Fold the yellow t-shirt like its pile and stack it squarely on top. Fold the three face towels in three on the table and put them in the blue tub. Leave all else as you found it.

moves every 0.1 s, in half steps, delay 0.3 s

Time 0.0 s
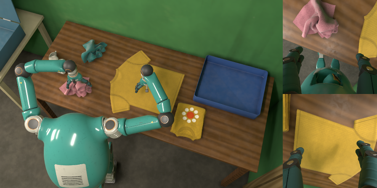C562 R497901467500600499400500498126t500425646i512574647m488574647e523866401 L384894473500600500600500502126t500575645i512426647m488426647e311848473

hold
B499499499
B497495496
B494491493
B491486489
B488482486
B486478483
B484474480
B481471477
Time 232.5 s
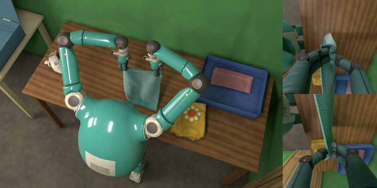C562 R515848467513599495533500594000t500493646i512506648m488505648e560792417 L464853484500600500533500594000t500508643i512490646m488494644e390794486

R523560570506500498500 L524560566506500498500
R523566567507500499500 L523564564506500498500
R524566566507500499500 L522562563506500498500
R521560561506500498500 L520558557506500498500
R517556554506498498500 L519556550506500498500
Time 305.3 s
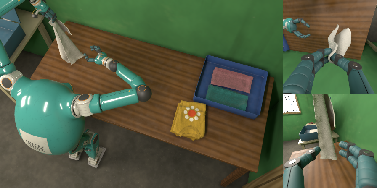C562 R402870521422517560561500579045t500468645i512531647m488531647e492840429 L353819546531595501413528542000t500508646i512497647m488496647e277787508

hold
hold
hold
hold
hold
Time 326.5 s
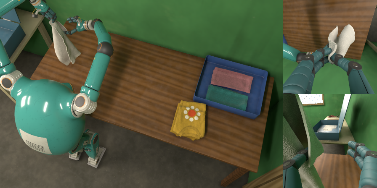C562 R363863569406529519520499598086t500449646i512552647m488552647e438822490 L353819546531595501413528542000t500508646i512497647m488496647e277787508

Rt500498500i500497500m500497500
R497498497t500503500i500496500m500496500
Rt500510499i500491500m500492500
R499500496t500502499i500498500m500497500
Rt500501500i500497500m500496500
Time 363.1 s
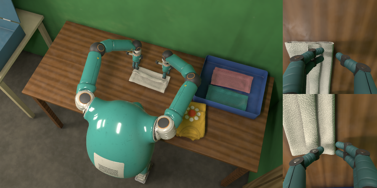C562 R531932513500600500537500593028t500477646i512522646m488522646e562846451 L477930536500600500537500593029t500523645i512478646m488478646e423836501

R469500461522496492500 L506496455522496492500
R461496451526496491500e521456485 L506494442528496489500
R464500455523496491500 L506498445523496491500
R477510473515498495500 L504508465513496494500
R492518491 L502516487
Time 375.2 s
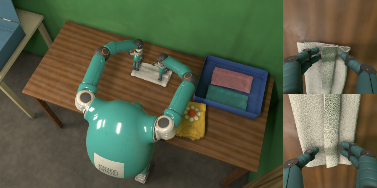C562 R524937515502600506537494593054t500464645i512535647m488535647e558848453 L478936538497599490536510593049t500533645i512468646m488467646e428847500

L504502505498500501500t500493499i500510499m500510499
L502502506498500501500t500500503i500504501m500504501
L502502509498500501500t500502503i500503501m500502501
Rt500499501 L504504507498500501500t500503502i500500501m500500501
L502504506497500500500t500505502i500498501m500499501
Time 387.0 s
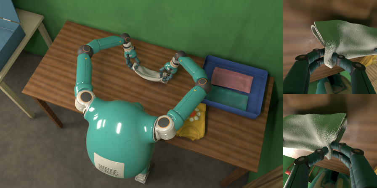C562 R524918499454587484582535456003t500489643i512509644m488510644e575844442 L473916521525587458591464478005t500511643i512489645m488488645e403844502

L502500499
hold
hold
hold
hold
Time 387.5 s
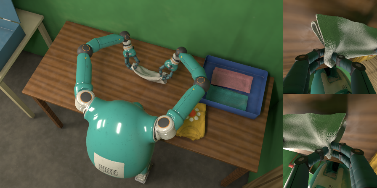C562 R523912498452584476582534454003t500489643i512509644m488510644e573844443 L471911518522584451593466484005t500511643i512489645m488488645e403843502

L498502501
hold
L499502498
hold
L500500500
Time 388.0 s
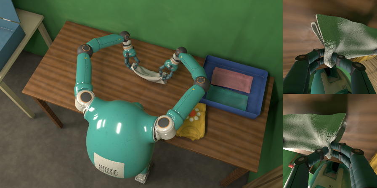C562 R523912498452584476582534454003t500489643i512509644m488510644e573844443 L471911518522584451593466484005t500511643i512489645m488488645e403843502

hold
R501508504507500496500 L501506504509500498500
R504516507521498490500 L502516509523500496500
R505520512530498485500 L505520512533500493500
R505522512531500484500e517476483 L505520512535502491500
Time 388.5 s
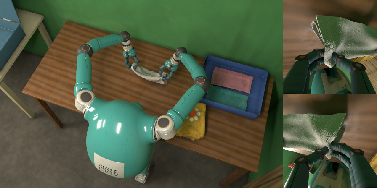C562 R523912498452584476582534454003t500489643i512509644m488510644e573844443 L471911518522584451593466484005t500511643i512489645m488488645e403843502

R502524506530500485500 L502524506530502493500
R499526498525500489500 L500528497526500494500
R498528491522500489500 L497528490525500495500i500515493
R497528490522500489500 L495528488523500493500
R495526488516500491500t500519490 L495526488519500494500
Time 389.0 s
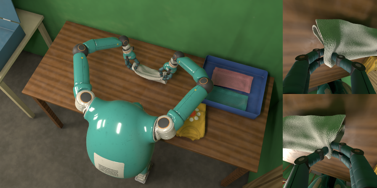C562 R524918500463593496587533463003t500489643i512510645m488510644e577840439 L472917521527593473591467474005t500511643i512489645m488488645e396840501

R494524484509500495500 L494524484510500499500
R496524483505500496500 L493524482504500502500
R496524483502500496500m500486494 L494522484504500502500e502496499
R494524484502500496500 L494524484504500502500
R494522484502500496500 L494522484504500502500
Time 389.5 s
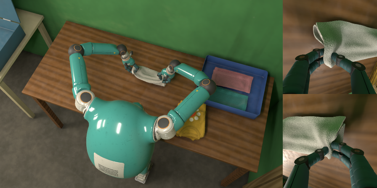C562 R523925498470595511590532469003t500490643i512510645m488510644e580838436 L471924518530595490589468469005t500511643i512489645m488488645e391839500

R496524483 L491524484
R497518487499500498500 L494518487500502503500
R497518487496500498500 L495518488
R497518487 L495518488497500503500
R498518488497500500500 L494516490
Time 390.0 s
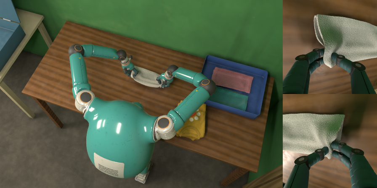C562 R522931493473596513590529469003t500490643i512510645m488510644e580839436 L469930514529596493590471468005t500511643i512489645m488488645e391839500

R497516490496500501500 L497516490497500503500
R496512493 L498512491
hold
R502502499
hold
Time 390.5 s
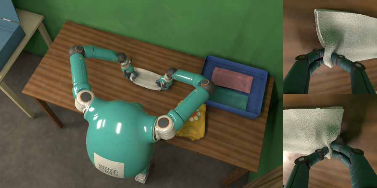C562 R521936490474596510591528468003t500490643i512510645m488510645e579841437 L468935511527596491590472468005t500511643i512489645m488488645e391841500

hold
R500500500
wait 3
R504500499499500496500t500518491 L496498501501500504500t500482491i500515494
R509500498498500491500t500511495i500492497m500492497 L493498504504500507500t500488494i500509496m500510496
R509500498497500490500t500499500i500502500m500501500 L493498504505500509500t500500499i500500499m500500499
R510500497497500490500t500492502i500508502m500507502 L490498503503500510500t500508502i500493501m500494501
R510500497495500488500t500487502i500514502m500513502 L490498503505500512500t500513502i500487501m500489501
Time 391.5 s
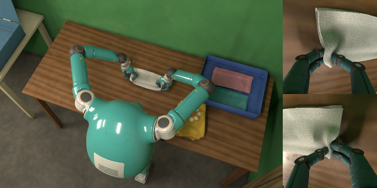C562 R521937489476597509591526468003t500490643i512510645m488510645e579841437 L467935510524597491591474468005t500511643i512489645m488488645e392841500

R507500496495500488500t500487501m500512501 L493500504505500512500t500512502i500488502m500489502
R504500499495500488500t500489500i500507500m500507500 L496500501505500512500t500508501i500493501m500493501
R504502499495500488500t500493500i500502500m500502500 L497500503505500512500t500502500i500498500m500498500
R503500497495500488500t500500501 L496500501503500513500t500499500
R503500497495500488500t500503500 L496500501505500512500
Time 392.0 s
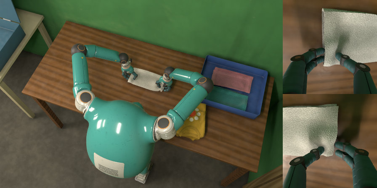C562 R524936489485599505593516467029t500476646i512522647m488522647e577839440 L465935511515599495593484467029t500524646i512478647m488478647e395839501

R509500498497500490500t500505500 L493500504503500510500
R512500495497500490500 L488500505503500510500
R515500495497500490500t500504500 L484500506503500510500
R515500495497500490500 L484498506503500510500
R517500496495500488500 L484500506503500510500t500499499
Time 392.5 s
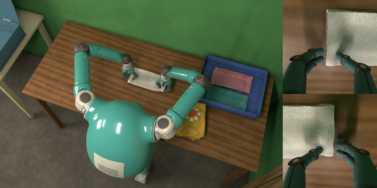C562 R526937488495600501594505467031t500475646i512523647m488523647e573837443 L463935512505600498594495467030t500525646i512477646m488477646e399837501

R517498496497500490500t500499499i500503500m500503500 L487498506503500510500t500502499i500497500m500496500
R512488498502500499500e503486495 L492488506501500502500t500502499
R505476503504500507500t500498499e514482486 L499476508498500491500t500503500m500497500
R502470509503500513500 L504470507495500488500
R499470511505500515500t500496500i500503500m500503500 L506472508494500487500t500503500i500497500m500498500e478486495
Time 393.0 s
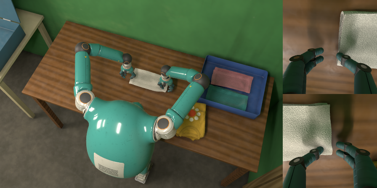C562 R530935487503600499594497467033t500475646i512525647m488524647e572835443 L459934514497600501594504467033t500526645i512476646m488475646e400835501

R493468519505500515500 L518470511494500487500t500502500
R485470526503500513500 L529470515494500487500
R481470530505500512500 L534470516495500485500
R481472527505500512500 L532476512497500487500
R489482518502500509500 L521484509
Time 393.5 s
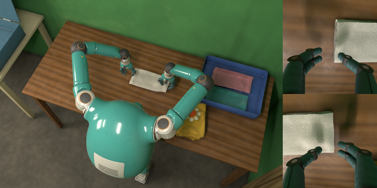C562 R529928490492600502594508467039t500471645i512528647m488528647e576833440 L462927516507600497594492467039t500529645i512472646m488473647e396833500

L507494502499500498500
hold
hold
R504522499500498500500 L506522498
R512544498 L512544492500498500500
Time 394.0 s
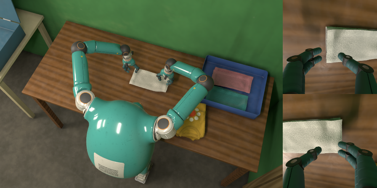C562 R526923495485599505593515467040t500471645i512528647m488528647e576833439 L468922518514599495593485467040t500529645i512472646m488472647e396833500

R516556500500498500500 L515556490
R514552501 L513550491500498500500
R510540499 L508540494
R504526499e495510504 L502528499
R500520500 L500520500
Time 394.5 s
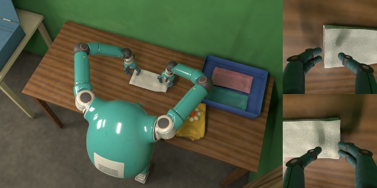C562 R528932495485599504594515468040t500471645i512528647m488528647e576837440 L470931517514599495594485468040t500529645i512472646m488472647e399837501

R499520498500498500500 L500518500
R499516498 L500514500
hold
Rt500501501
hold
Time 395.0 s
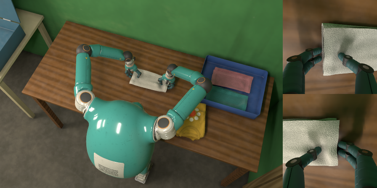C562 R529939495485599505594516469040t500470645i512528647m488528647e576841441 L471937516514599495594485469040t500529645i512472646m488473646e402842502

Rt500502501i500498500m500498500 Lt500498501i500501501m500501501
R500506500500500500500t500505499i500495499m500495499 L502506499500500497500t500495499i500503500m500503500
R497506500501500502500t500513497i500489498m500490498 L504506499499500496500t500487496i500509498m500510498
R497506500500500503500t500521493i500483496m500484496 L506508498t500478492i500516495m500517495
R498506501500500503500t500524491i500483495m500483495 L504506499497500497500t500476491i500518495m500518495
R500504500500500503500t500521492i500486496m500486496 L503502500499500496500t500481493i500514496m500514496
R502504499501500504500t500515495 L498502501499500496500t500484494i500511497m500510497
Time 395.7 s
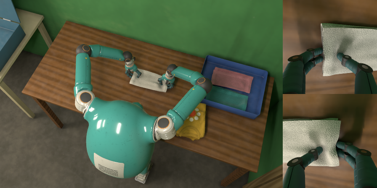C562 R528939495484598506594517469029t500476645i512522646m488522645e576842441 L471937516516599495593483469029t500524644i512477645m488478645e401842502

R499506498501500504500t500511497i500494499m500494499 L497504500499500496500t500487496i500509498m500509498
R499506498501500504500i500494499 L498504501498498494500t500487496
R497506500501500504500t500512496m500494499 L498502501498500494500t500486495i500510497m500511497
R497508500501500507500t500513495i500492498m500493499 L500502500498500494500t500485494i500511496m500512495
R497508500502500509500t500517492i500489496m500490497 L502504499496500493500t500484493i500513496m500513495
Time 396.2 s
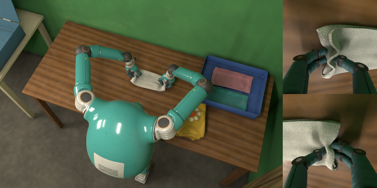C562 R527939495479598507593522469008t500486643i512511643m488511643e577843440 L473938516521598494592478469008t500513641i512487644m488488644e400843502

R497508500502500509500t500517492i500488496m500489497 L503504500495500491500t500484493
R496508498501500507500t500518492 L503504500496500493500t500484493m500514495
R497508500501500504500i500488496 L502504499498500494500i500513495
R499508498501500504500t500518491m500489496 Lt500483492
Rt500519491i500487495 L500504500i500514495m500515494
